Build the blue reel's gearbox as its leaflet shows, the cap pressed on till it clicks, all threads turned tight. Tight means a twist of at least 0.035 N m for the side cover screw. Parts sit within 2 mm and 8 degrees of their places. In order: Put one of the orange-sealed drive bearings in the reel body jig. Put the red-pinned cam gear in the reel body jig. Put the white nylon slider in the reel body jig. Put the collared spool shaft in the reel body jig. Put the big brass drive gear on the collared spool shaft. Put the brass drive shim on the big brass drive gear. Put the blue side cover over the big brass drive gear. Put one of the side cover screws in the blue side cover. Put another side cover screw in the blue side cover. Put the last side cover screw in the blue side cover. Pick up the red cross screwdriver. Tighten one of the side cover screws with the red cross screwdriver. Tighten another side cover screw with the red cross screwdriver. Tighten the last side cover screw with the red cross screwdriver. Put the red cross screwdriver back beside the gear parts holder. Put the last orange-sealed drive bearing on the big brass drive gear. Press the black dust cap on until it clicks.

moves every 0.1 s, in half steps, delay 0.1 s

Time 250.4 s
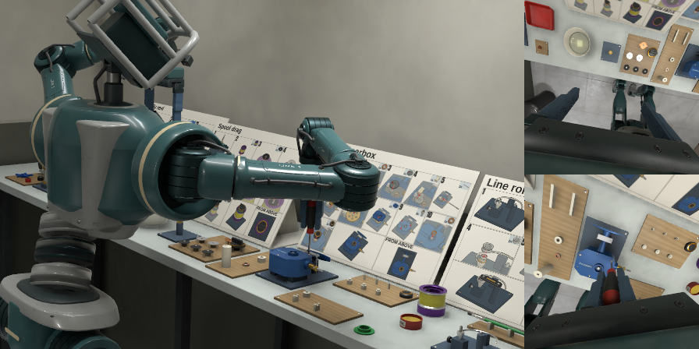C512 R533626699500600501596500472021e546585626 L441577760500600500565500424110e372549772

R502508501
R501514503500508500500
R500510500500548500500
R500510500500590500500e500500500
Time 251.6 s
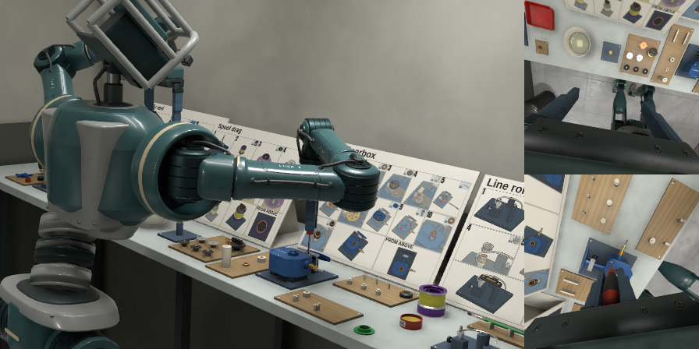C512 R533627699500600501467501406021e546585626 L441577760500600500565500424110e372549772

R498508499500618500500
R498508499500616500500
R500508500499616502500
R500508500499616502500
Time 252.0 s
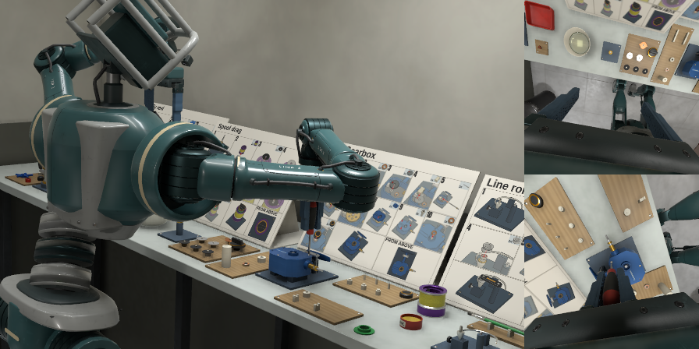C512 R533627699501600501407501464021e546585626 L441577759500600500565500424110e372549772

R500508500500616500500
R500508500500616500500e500498500
R500508500500616500500
R500508500500616500500
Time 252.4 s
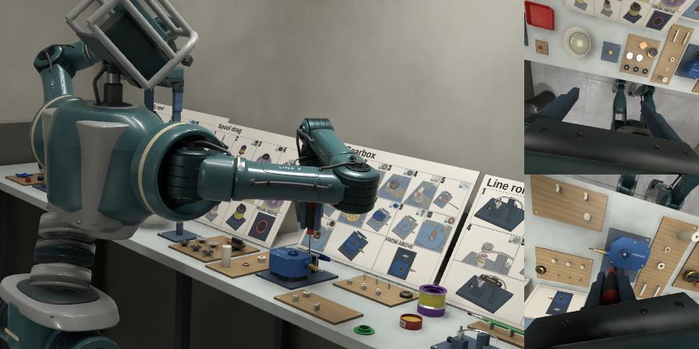C512 R533627699500600501412500547021e546586626 L441577759500600500565500424110e372549772

R500508500500616500500
R501508498500618500500
R501508498500618500500
R501506498499608502500
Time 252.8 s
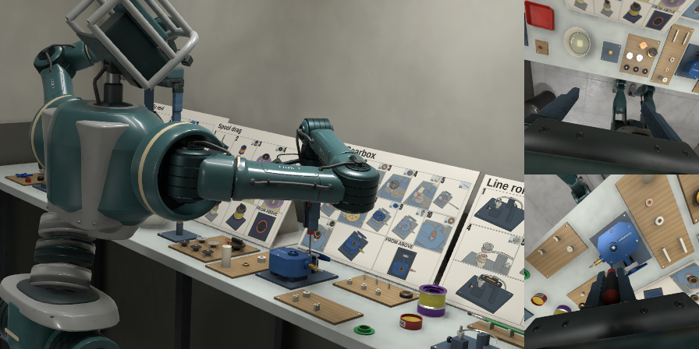C512 R533627699501600501478499598021e546586626 L441577760500600500565500424110e372549772

R502502501499568502500
R502496501500518500500
R500496500500458500500
R500496500500410500500
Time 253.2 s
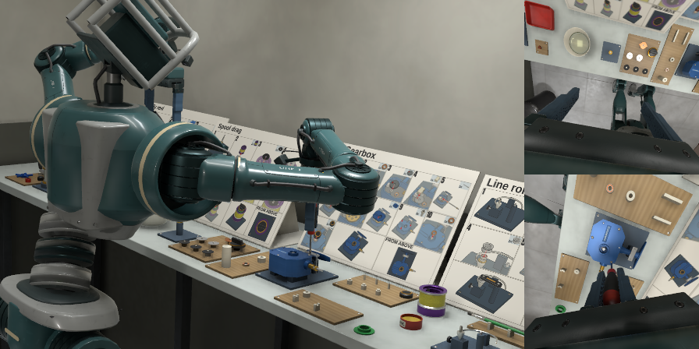C512 R533627699500600501528499596021e546586627 L441577760500600500565500424110e372549772

R500500500500390500500
R500500500500386500500
R500500500500386500500
R500500500501386498500
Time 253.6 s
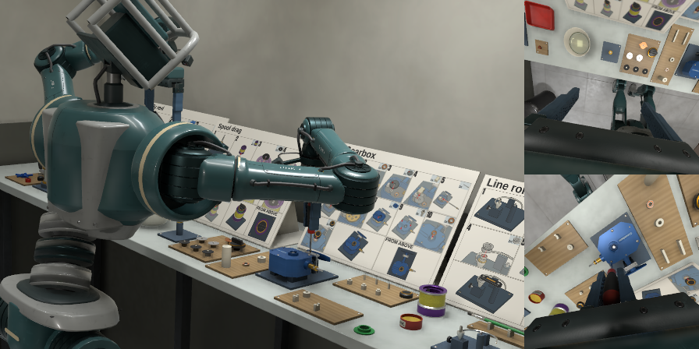C512 R533626699500600501454499589021e546586627 L441577760500600500565500424110e372549772

R500500500501386498500
R500500500500386500500
R500500500500384500500e501494498
R500500500500384500500
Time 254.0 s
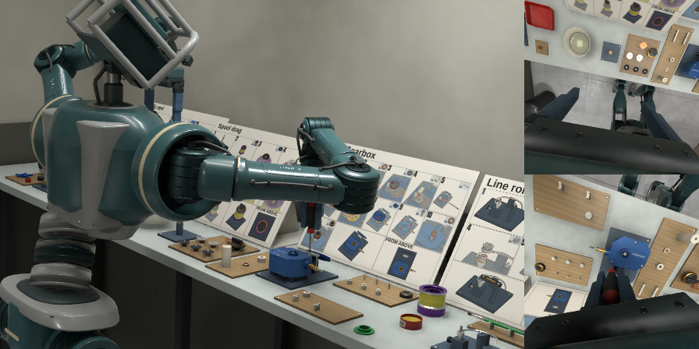C512 R533626699500600501403500524021e546586627 L441577760500600500565500424110e372549772

R501498498500386500500
R500498500500386500500
R500500500500386500500
R500500500501384498500
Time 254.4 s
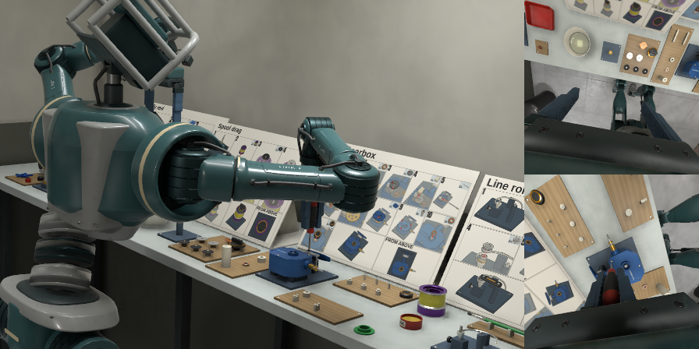C512 R533626699500600501419500442021e546585626 L441577760500600500565500424110e372550772

R500500500501384498500
R500500500498386499500
R500500500498386499500
R500500500500384500500e500494500
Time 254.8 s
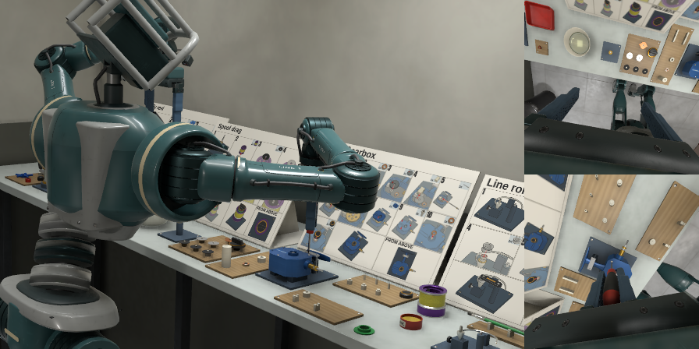C512 R533626699500600501491501400021e546585626 L441577760500600500565500424110e372550772

R500500500500384500500
R500500500500386500500
R500500500500386500500
R500500500500392500500
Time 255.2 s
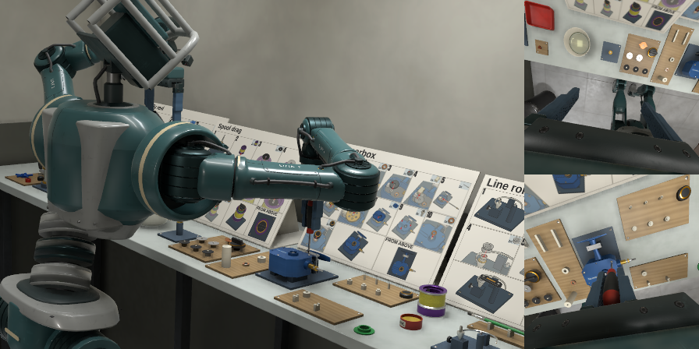C512 R533626699500600501570501428021e546585626 L441577760500600500565500424110e372549772

R500500500498432499500
hold
R500500500500496500500
hold
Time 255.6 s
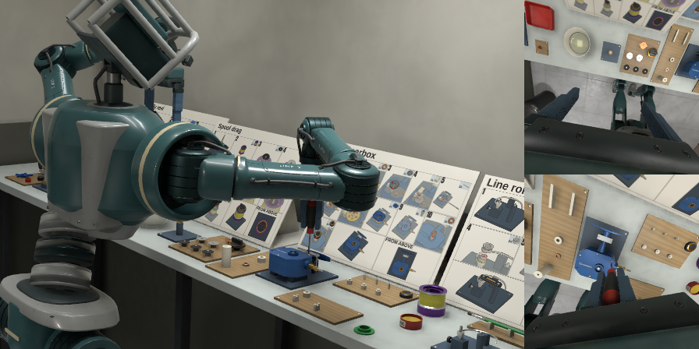C512 R533626699500600500596500472021e546585627 L441577760500600500565500424110e372549772

hold
R500506500
R499512502501508498500
R502510501501548498500
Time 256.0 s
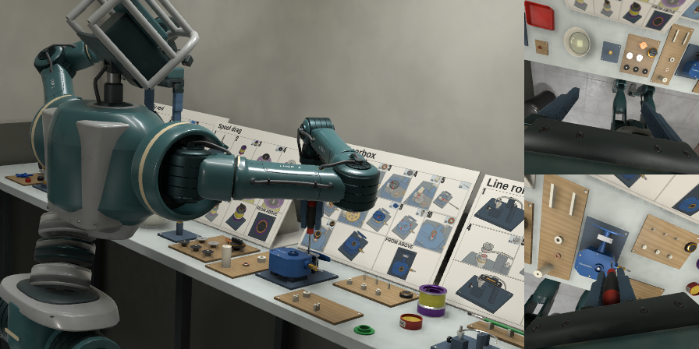C512 R533627699500600500596500473021e546585626 L441577760500600500565500424110e372549772

R503510499500592500500
R503510499501612503500
R501510498502616501500
R501510498500616500500e501500494
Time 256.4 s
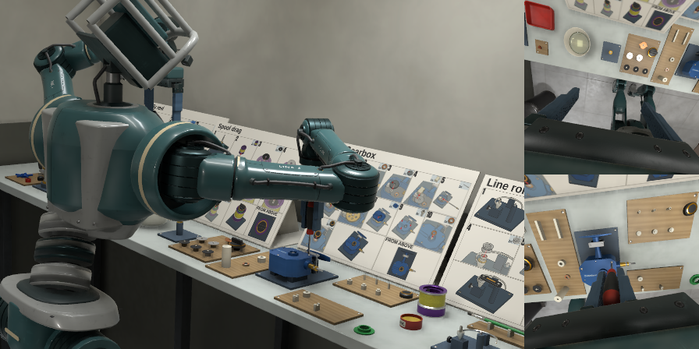C512 R533627699500600501575500433021e546586626 L441577760500600500565500424110e372549772

R499510497500616500500
R499508497499618502500
R499508497499618502500
R498508499499616502500
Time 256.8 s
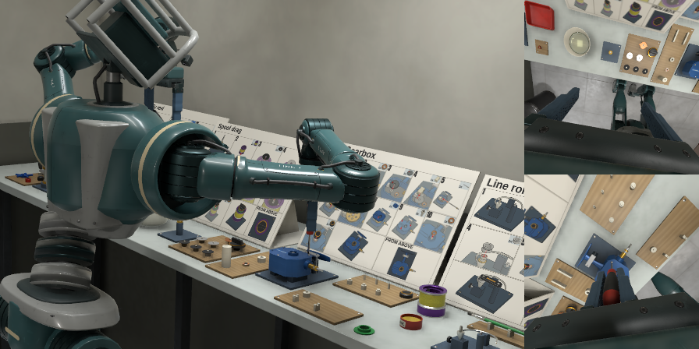C512 R533627699501600501487502401021e546585626 L441577760500600500565500424110e372549773

R498508499499616502500
R498508499499616502500
R498508499499616502500
R498508499500616500500
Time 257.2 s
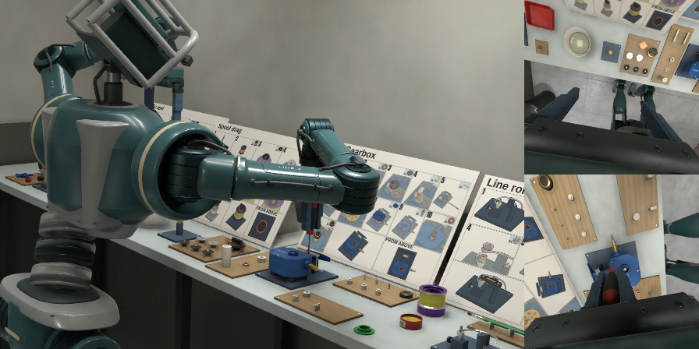C512 R533627699500600501416501445021e546586626 L441577760500600500565500424110e372549773

R498508499500616500500
R500508500499616502500e501498498
R500508500499616502500
R500508500500616500500
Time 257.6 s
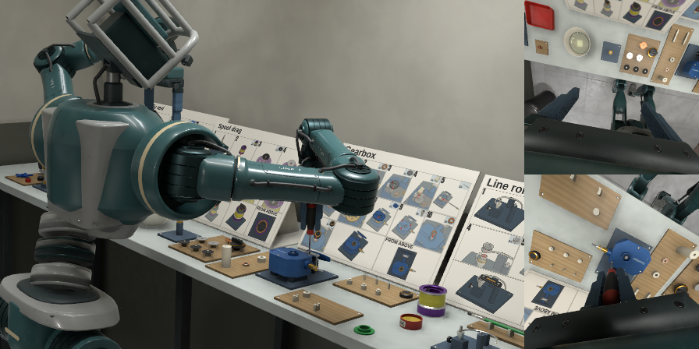C512 R533627699500600501404500527021e546586626 L441577760500600500565500424110e372549772

R500508500500616500500
R500508500500616500500
R502506501499616502500
R502506501499616502500
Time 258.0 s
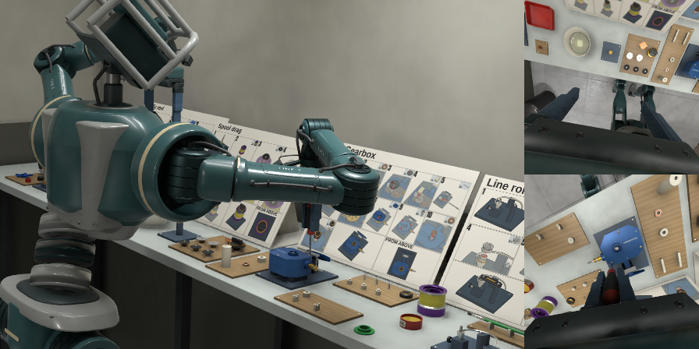C512 R533627699500600501458499591021e546587626 L441577759500600501565500424110e372549772

R502506501500610500500
R502500501500570500500
R502496501500518500500
R502494501500458500500
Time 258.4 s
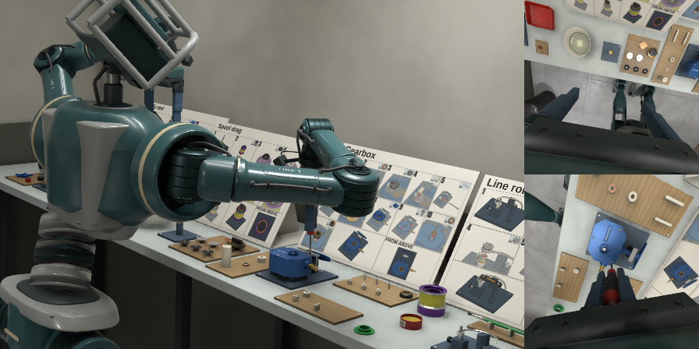C512 R533627699500600501528499596021e546587627 L441577760500600500565500424110e372549772

R500496500501410498500
R500498500501388498500
R500500500498386499500
R500500500498386499500
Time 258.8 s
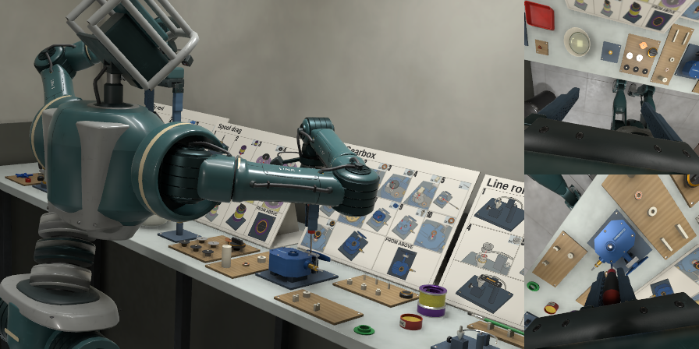C512 R533626699500600501475499597021e546587627 L441577760500600500565500424110e372549772

R500500500500386500500
R500500500500386500500
R500500500500386500500
R500500500500384500500
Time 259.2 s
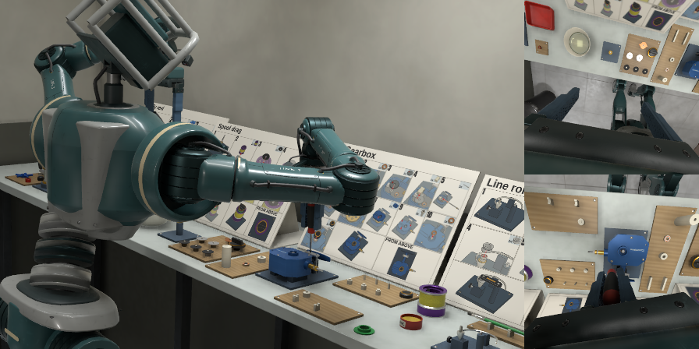C512 R533626699500600501410500544021e546587627 L441577760500600500565500424110e372549772

R500500500500384500500
R500500500500386500500e501492498
R498500499500386500500
R498500499500384500500
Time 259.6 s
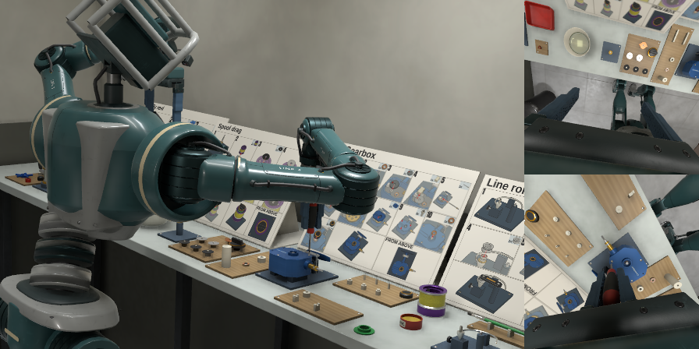C512 R533626699500600501408500461021e546586627 L441577760500600500565500424110e372549772

R500500500500384500500
R502500501500386500500
R500500500500386500500
R500500500501386498500
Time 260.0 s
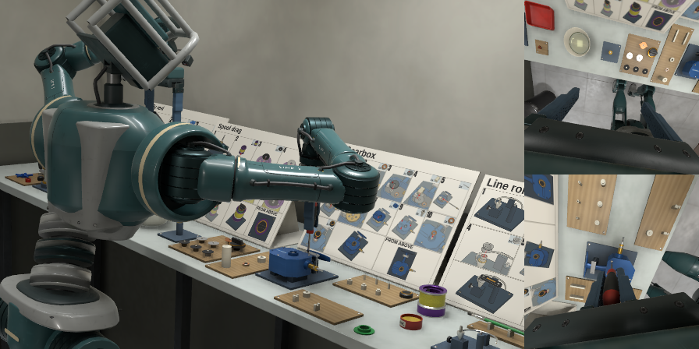C512 R533626699500600501470501405021e546586626 L441577760500600500565500424110e372549772

R500500500501386498500
R500500500498384499500
R500500500498384499500
R500500500498386499500
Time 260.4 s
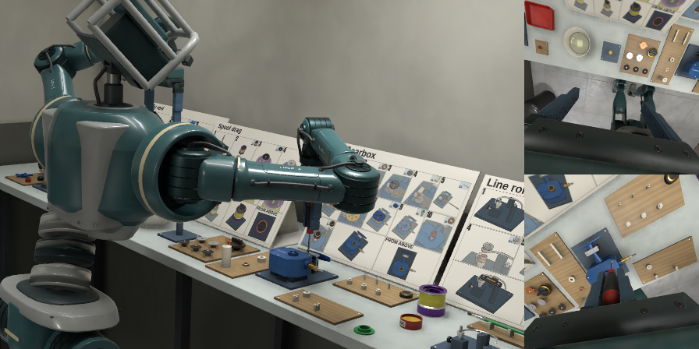C512 R533626699500600501553501415021e546586626 L441577760500600500565500424110e372549772

R500500500500394500500
R500500500500432500500
hold
R500500500500496500500
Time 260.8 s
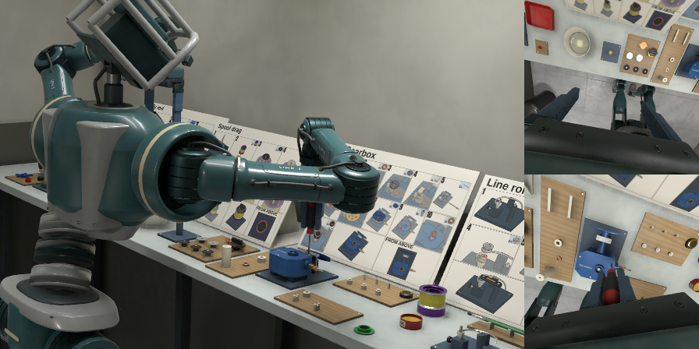C512 R533626699500600501596500470021e546586626 L441577760500600500565500424110e372549772

hold
hold
R501502503
R503504504
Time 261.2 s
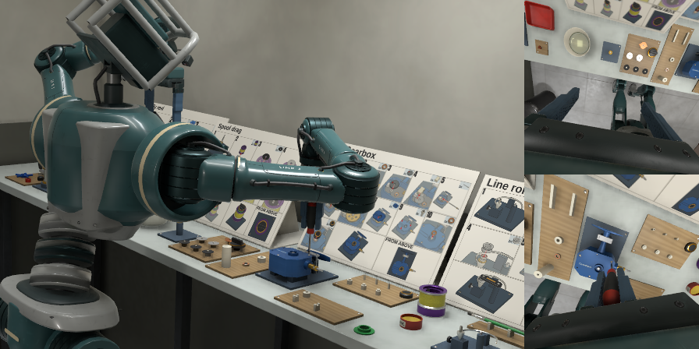C512 R533626699500600501596500472021e546586626 L441577760500600500565500424110e372549772

R501506503
R500506500
R498504499
R498504499500500500500
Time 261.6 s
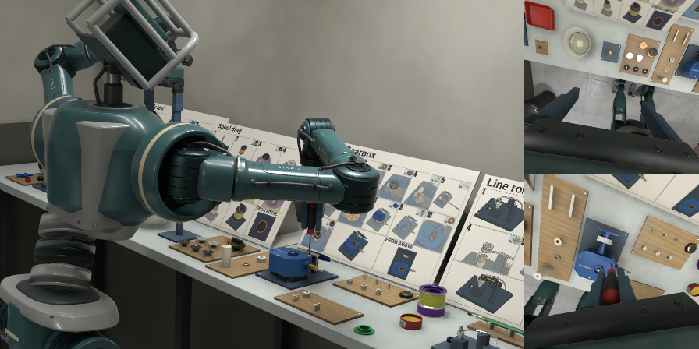C512 R533627700500600501596500472021e546586627 L441577760500600500565500424110e372549772

hold
hold
R498508499
R498510499
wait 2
R499510497
hold
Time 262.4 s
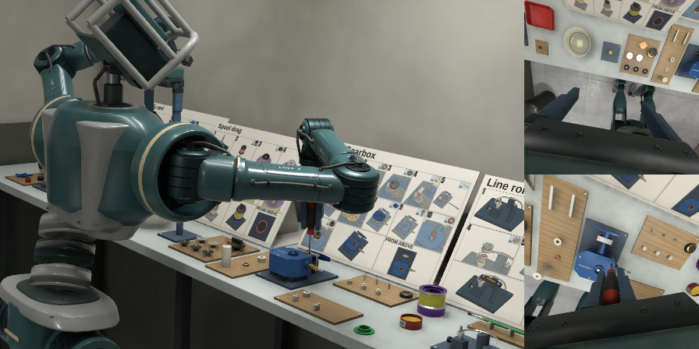C512 R533627700501600501596499472021e546586627 L441577759500600500565500424110e372549772

hold
R497510496
R498510495e501498494
hold
R498510495
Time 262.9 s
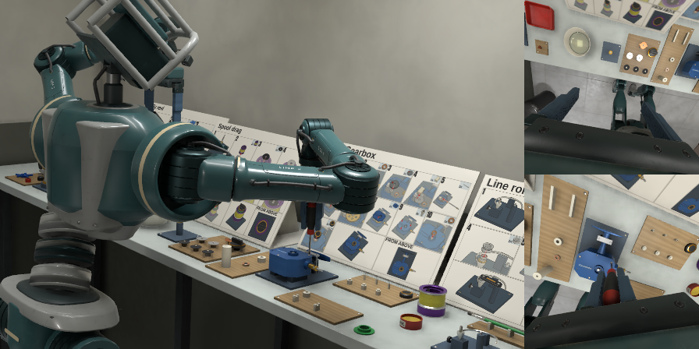C512 R533627700501600502596500472021e546586626 L441577760500600500565500424110e372549772

hold
hold
hold
R499504497
R500498500
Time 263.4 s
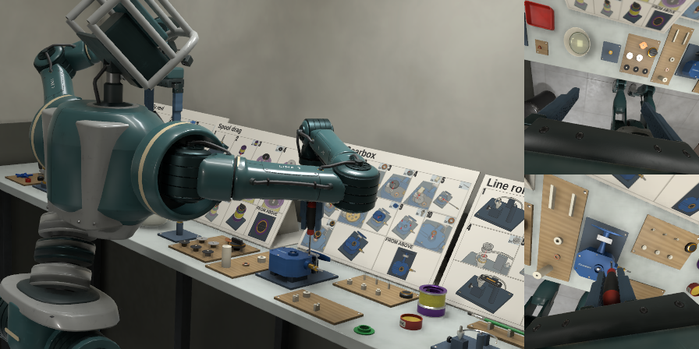C512 R533627699501600502596500472021e546585626 L441577760500600500565500424110e372549772

R500496500
hold
hold
hold
R500504500
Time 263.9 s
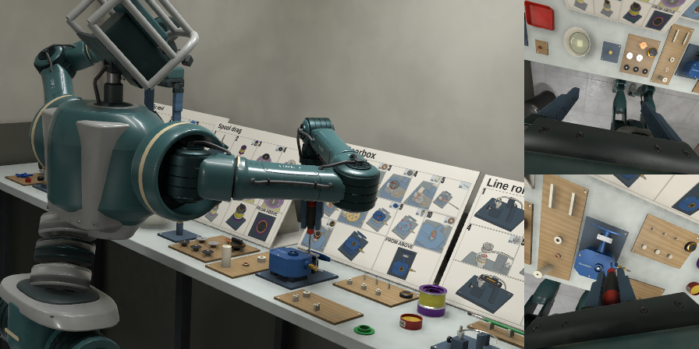C512 R533626699500600501596500472021e546585626 L441577760500600500565500424110e372549772

R500508500500508500500
R500508500500546500500
R500506500500590500500
R500506500500612500500
